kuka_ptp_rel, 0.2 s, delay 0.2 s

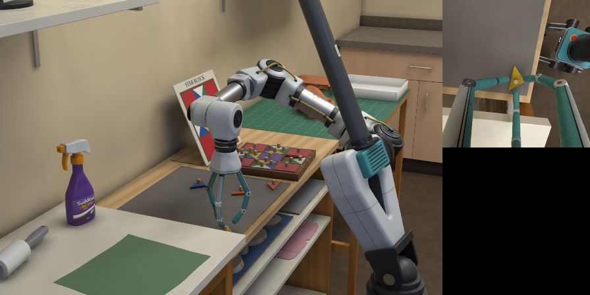R joints 142 -4 -93 93 -64 84 110, 421 209 808, 0 0 -100, -97 24 0, 36, tips 0 -25 199, 21 12 199, -21 12 199. Torso joints 73. Base. Camera -509 1644 1590, 52 -79 -32, -84 -55 0

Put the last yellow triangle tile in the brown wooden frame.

PTP_REL {A1 -0.69, A2 -0.23, A3 -0.67, A4 0.24, A5 -0.75, A6 -0.73, A7 0.22}
GRIP(14.9)
SET_thumb({thumb_x 0.0, thumb_y 6.9, thumb_z 0.0})
SET_index({index_x -5.0, index_y -3.0, index_z 0.0})
SET_middle({middle_x 5.0, middle_y -3.0, middle_z 0.0})
